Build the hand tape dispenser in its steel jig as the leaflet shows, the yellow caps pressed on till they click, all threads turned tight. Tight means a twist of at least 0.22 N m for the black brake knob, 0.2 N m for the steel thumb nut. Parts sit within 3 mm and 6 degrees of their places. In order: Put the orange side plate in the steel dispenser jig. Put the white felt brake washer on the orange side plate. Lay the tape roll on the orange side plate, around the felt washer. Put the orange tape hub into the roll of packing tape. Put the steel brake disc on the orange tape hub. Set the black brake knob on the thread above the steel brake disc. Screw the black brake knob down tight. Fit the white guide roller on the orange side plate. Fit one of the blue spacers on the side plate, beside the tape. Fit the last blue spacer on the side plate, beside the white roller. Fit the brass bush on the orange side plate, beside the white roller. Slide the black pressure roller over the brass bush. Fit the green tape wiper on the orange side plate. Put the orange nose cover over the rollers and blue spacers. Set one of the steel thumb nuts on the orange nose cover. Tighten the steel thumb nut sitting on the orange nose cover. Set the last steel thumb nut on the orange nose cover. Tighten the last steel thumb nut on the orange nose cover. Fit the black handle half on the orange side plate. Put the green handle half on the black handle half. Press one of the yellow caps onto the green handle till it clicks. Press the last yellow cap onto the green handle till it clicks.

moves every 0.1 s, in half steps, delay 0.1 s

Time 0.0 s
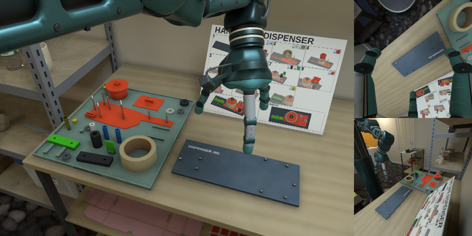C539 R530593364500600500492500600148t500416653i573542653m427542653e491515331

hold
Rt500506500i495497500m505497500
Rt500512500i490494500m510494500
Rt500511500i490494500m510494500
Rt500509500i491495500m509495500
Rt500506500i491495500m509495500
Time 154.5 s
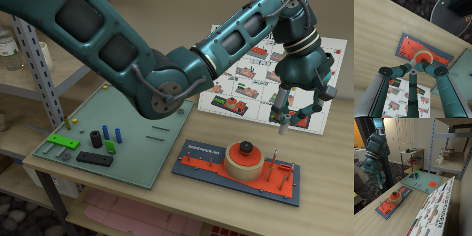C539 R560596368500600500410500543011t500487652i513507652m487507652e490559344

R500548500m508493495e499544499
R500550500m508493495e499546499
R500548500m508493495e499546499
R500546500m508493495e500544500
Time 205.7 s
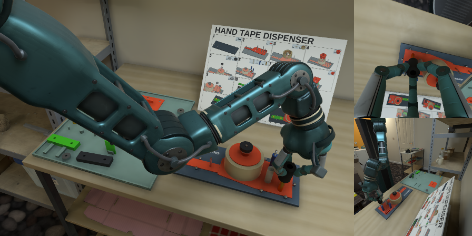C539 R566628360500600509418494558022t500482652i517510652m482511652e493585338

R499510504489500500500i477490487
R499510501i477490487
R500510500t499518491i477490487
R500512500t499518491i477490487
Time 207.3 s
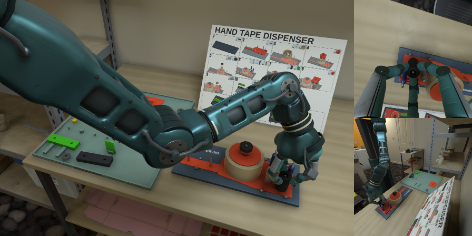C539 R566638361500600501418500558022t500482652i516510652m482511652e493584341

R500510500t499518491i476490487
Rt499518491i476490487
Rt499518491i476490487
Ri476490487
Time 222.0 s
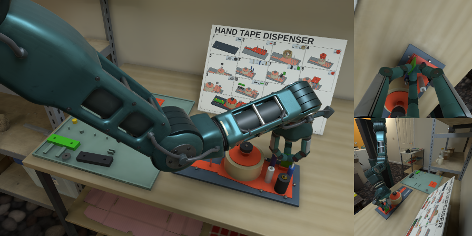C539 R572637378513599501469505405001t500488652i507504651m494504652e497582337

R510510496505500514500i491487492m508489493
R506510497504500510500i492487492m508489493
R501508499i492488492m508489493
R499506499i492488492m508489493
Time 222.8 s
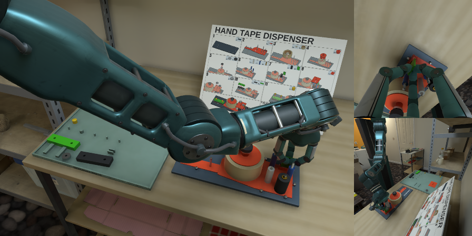C539 R574640377503600504468505405001t500488652i507504651m494504652e504577337

Rt500507496i496494497m503495497
Rt500500501i501500500m500500501
Rt500499500m499500500
Rt500499500i502501500m499501500
Rt500498499i502501500m498501500
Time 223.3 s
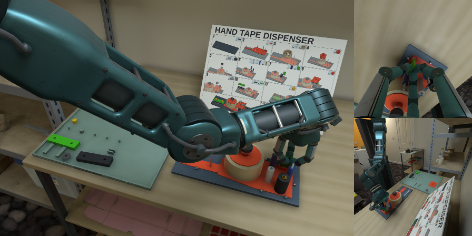C539 R574639377503600504468505405004t500487653i508505652m493504652e504577337

Rt500497499i503502500m497502500
Rt500494499i507504500m491505500
Rt500495500
Rt500499501i505503501m494503501
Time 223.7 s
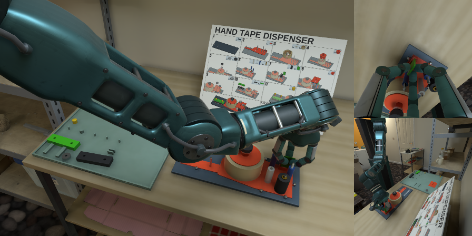C539 R574640377503600504468505405011t500483652i511506651m490506652e504577337

hold
hold
hold
hold
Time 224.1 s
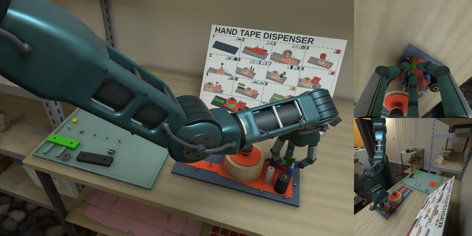C539 R574640377503600504468505405020t500482653i516509652m484509653e504577337

R500482500t500497500i503502500m498501500
R499464501t500496500m497502500
R487444504500496500500i503502500
R473432512503490500500
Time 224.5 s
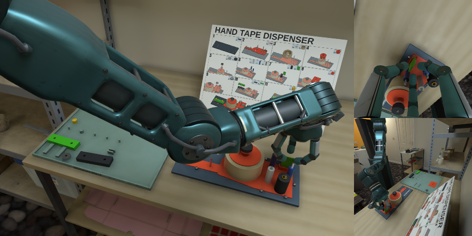C539 R574635377503600504469505405025t500479653i518510652m482510653e504577337

R446434530504476499500
R420448549506462497500
R400474563504452496500
R393492570506444494500
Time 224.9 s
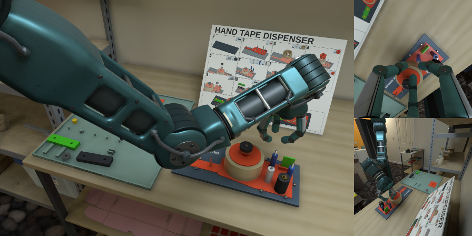C539 R561622385505600508489509401027t500478653i519511652m481511653e498581338

R388500574509440495500
R391500574509438492500
R391502574509436489500
R392502578509434489500
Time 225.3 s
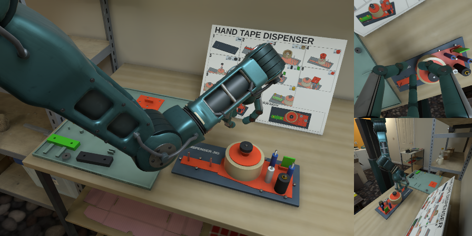C539 R538621401506599516533513406027t500478653i519511652m481511653e488587341

R395502581510432487500
R398500584509432486500
R399500586507436485500
R402500589507438482500
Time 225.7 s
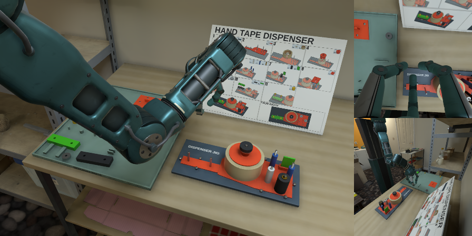C539 R515622418507597525575512434027t500478653i519511652m481511653e480588347

R406500590507440482500
R408500592507442482500
R408500592507444482500
R406496590506448480500
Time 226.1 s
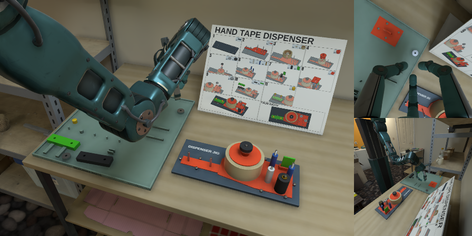C539 R492622440508594534598500478027t500478653i519511652m481511653e473584361

R411478586506454480500
R419454578506458483500
R438428562504468487500
R458412543503480492500
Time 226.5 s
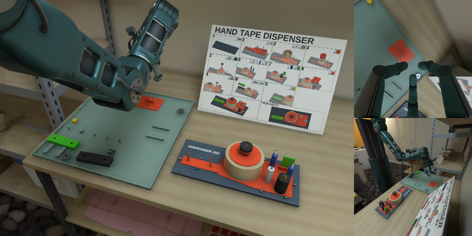C539 R477615456509592539599488506027t500478653i519511652m481511653e469578372

R478412526501490496500
R490424515501494499500
R496444507
R497462503
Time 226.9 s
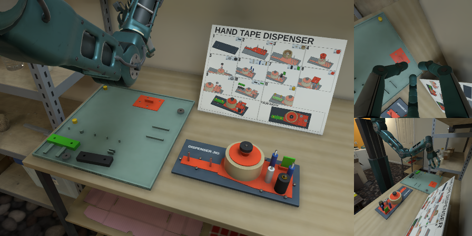C539 R472597461508591541598485514027t500478653i519511652m481511653e468569382

R499480501
R500494500
hold
hold
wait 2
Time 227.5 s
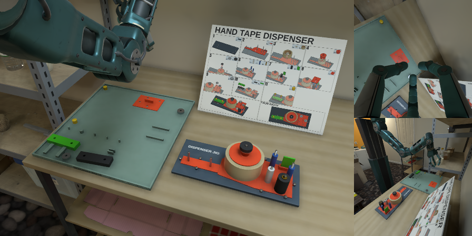C539 R472594461508591541598485513027t500478653i519511652m481511653e468568383

R500506500e499506501
R500516500e499516501
R500530500e499528501
R500540500e500538500
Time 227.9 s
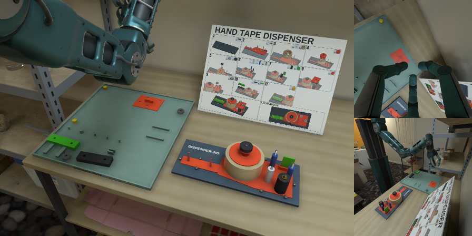C539 R472597461508591541598485513027t500478653i519511652m481511653e468569383

R500550500e499544499
R500548500e499544499
R500544500e500542500
R500540500e499540501
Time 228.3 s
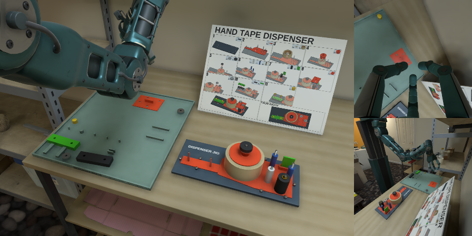C539 R472607461508591541598485513027t500478653i519511652m481511653e468578382

R500540500e500540500
R500538500e499538501
R500536500e500538503
R500538500e500540503
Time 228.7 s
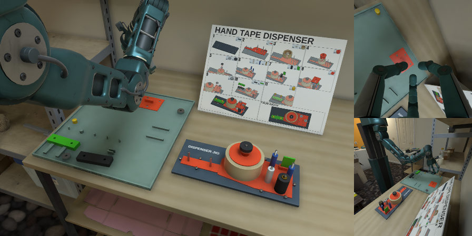C539 R472617461508591541598485513027t500478653i519511652m481511653e468589382

R500542500e499542501
R500542500e500540500
R500540500e500538500
R500538500e500538500
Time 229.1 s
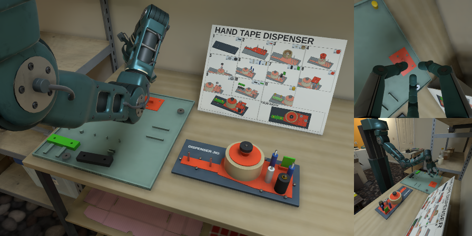C539 R472624461508591541598485513027t500478653i519511652m481511653e468596382

R500538500e500538500
R500538500e499538501
R500538500e499538501
R500536500e500538503
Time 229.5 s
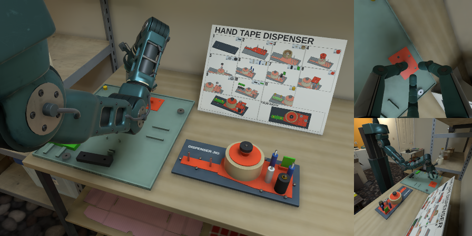C539 R472634461508591541598485513027t500478653i519511652m481511653e468606382

R500528500e501536504
R500514500e501524504
R500504500
hold
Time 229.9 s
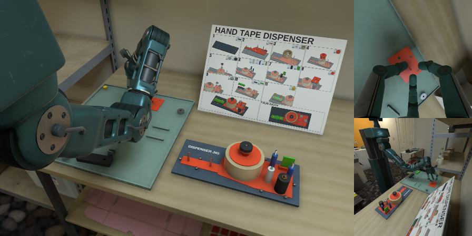C539 R472637461508591541598485513027t500478653i519511652m481511653e468611383

hold
hold
hold
R504502516494500500500
R506500533490500501500
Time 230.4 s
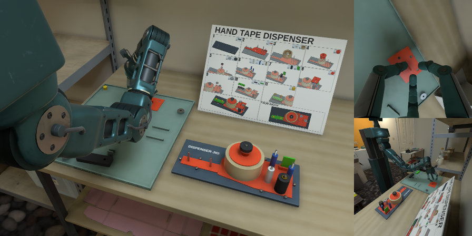C539 R472638461508591541598485513027t500478653i519511652m481511653e468609384

R505498537486500503500
R505500531482500504500
R505498528480500502500
R504498516477500502500
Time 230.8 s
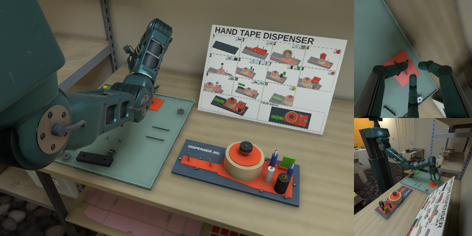C539 R473638468507595531598488515027t500478653i519511652m481511653e469599391

R498506483476500504500
R492516455474500505500
R492522455483500502500
R496520473492500500500
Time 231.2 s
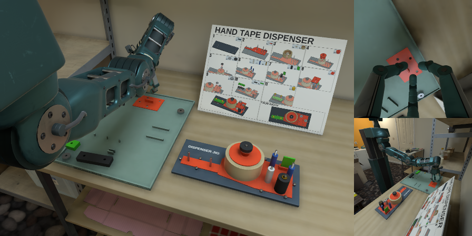C539 R473639465504599514598493517027t500478653i519511652m481511653e470587396

R497518486496500501500
R499510496
hold
R500502500
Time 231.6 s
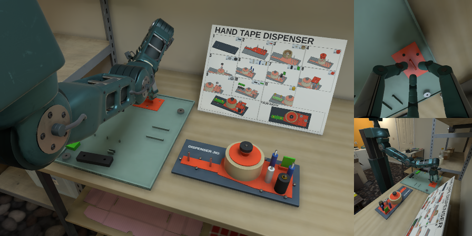C539 R472643461504599510598495517027t500478653i519511652m481511653e470591395

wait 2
Rt500501500m501499500
R503508500t500503499i498499499m503498498
R504516499t500506497i493496497m508495496
R503522497t500501500i499499500m501500500
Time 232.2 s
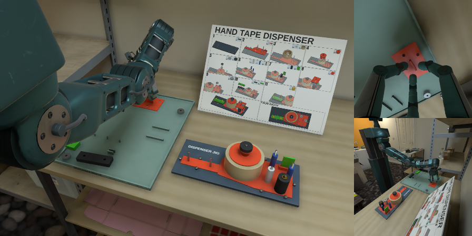C539 R472643461504599510598495517026t500479653i519511652m482511653e470591395

R501524499
R500520500
R500514500
hold
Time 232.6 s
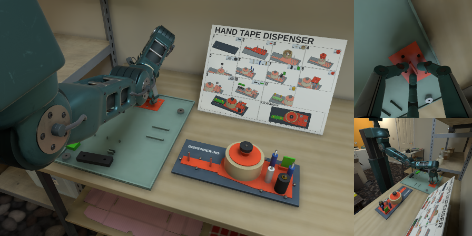C539 R472648461504599510598495517023t500480652i517510652m483510652e470592394

hold
Rt500503500i498499500m502499500
Rt500505500i497498500m504498500
hold
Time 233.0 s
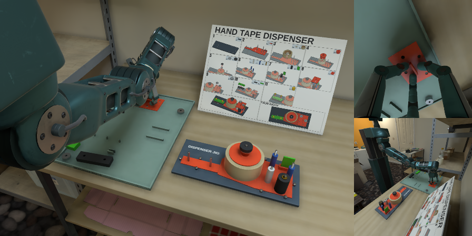C539 R472649461503599510598495517020t500483652i516509652m484509652e470592394

Rt500505500i496498500m504498500
Rt500505500i496498500m504498500
Rt500505500m504498500
Rt500505500i496498500m504498500
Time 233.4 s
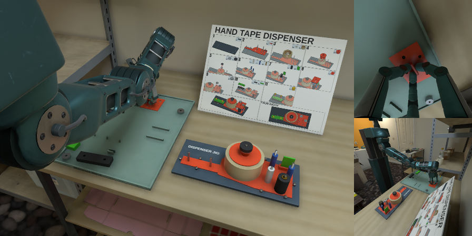C539 R472649461504599510598495517010t500488652i513507652m488507652e470592394

Rt500499500i500500501m504497500
Rt500499500m505497500
Rm505497500
Rt500501500i497498499m502499499
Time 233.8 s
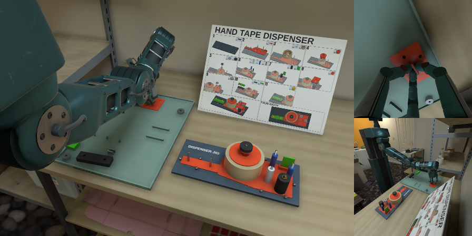C539 R472649461504599510598495517007t500488653i513508654m492505653e470592394

Rt500507497i489494495m508496495
Rt500513493i482489489m514492489
Rt500515491i478487485m519489485
Rm518489486
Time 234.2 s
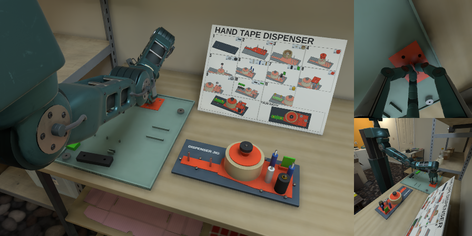C539 R472649461504599510598495517002t500492651i511507653m494503652e470592394

hold
hold
R500496500
R500488500e499492499
R500478500e499478499
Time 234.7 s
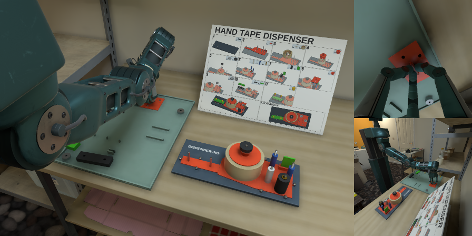C539 R472649461504599510598495517001t500493651i511506652m494503651e470592394

R500464500e499466499
R500454500e499462499
R500450500e500462500
R500458500e500464500
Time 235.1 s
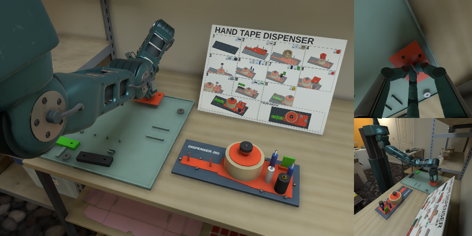C539 R472642461504599510598495517001t500493651i511506652m494503651e470586394

R500466500e499466499
R500468500e499466499
R500466500e499466499
R500468500e499466499
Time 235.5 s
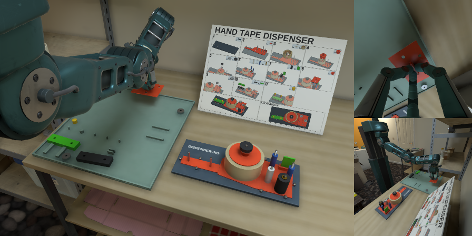C539 R472633461504599510598495517001t500493651i511506652m494503651e470578394

R500466500e499466499
R500464500e499466499
R500464500e499466499
R500468500e499466499
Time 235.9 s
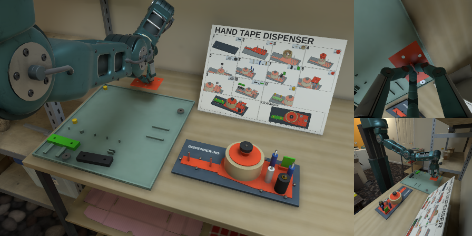C539 R472626461504599510598495517001t500493651i511506652m494503651e470571394

R500468500e499466499
R500466500e499466499
R500466500e499466499
R500466500e499466499
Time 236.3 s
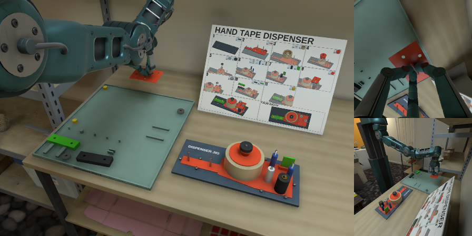C539 R472619461504599510598495517001t500493651i511506652m494503651e470564394

R500466500e499466499
R500464500e499466499
R500466500e499466499
R500468500e499466499
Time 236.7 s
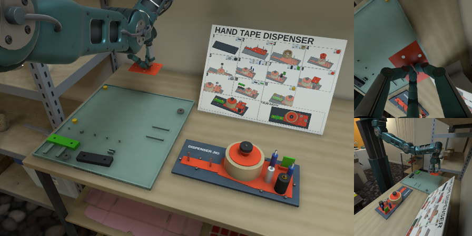C539 R472611461504599510598495517001t500493651i511506652m494503651e470557394

R500472500e499466499
R500482500e499472499
Re500484497
hold
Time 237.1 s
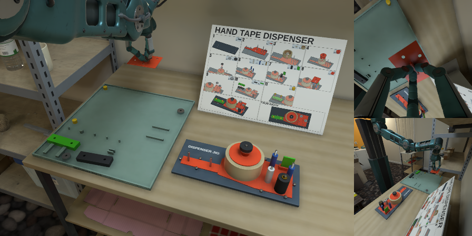C539 R472606461504599510598495517001t500493651i511506652m494503651e470549394

hold
R500498500
hold
R500504500501500499500
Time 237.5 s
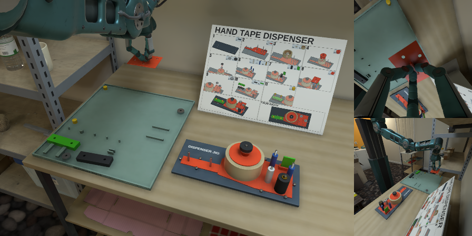C539 R472606461504599510598495517001t500493651i511506652m494503651e470549394

R503518500504500499500
R513536499509498497500
R530554499517492495500
R554556495524484491500
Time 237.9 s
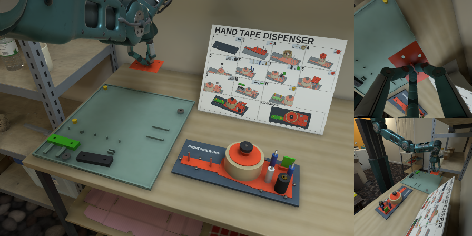C539 R474611461505599515598492518001t500493651i511506652m494503651e470552393

R588538488524472485500
R615516481520466481500
R625502471512464478500
R624500461503462477500
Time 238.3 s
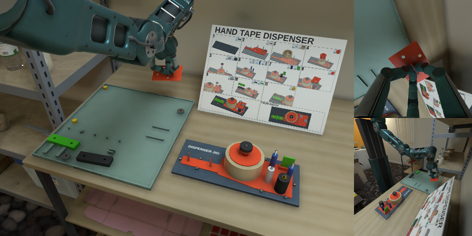C539 R494618458511594532591477535001t500493651i511506652m494503651e476560386

R621498453496462476500
R619498444493462476500
R614498437489464477500
R606500434489466477500
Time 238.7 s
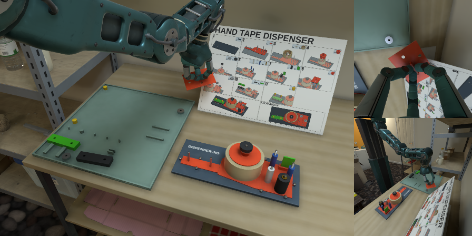C539 R520618448517592535573464559001t500493651i511506652m494503651e487557383

R590500435496470473500
R573500435503474469500
R569500428505474465500
R577500412499472459500
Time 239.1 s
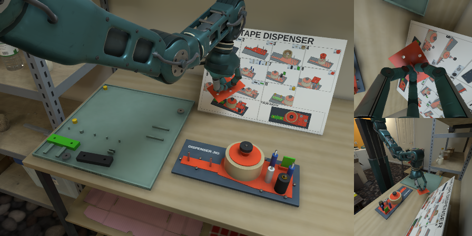C539 R539618434527588538550453573001t500493651i511506652m494503651e492563375

R578500400491470462500
R574500393478470468500
R566500390469470477500
R559500388463468488500
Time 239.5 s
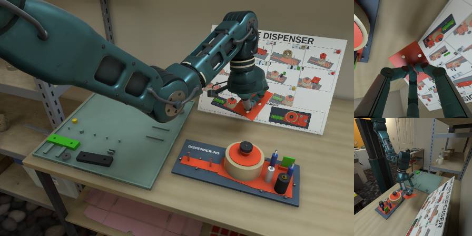C539 R556618412540584538520452585001t500493651i511506652m494503651e491576361

R549500389456468506500
R540498395450470526500
R533496402451470539500
R526496406458468543500
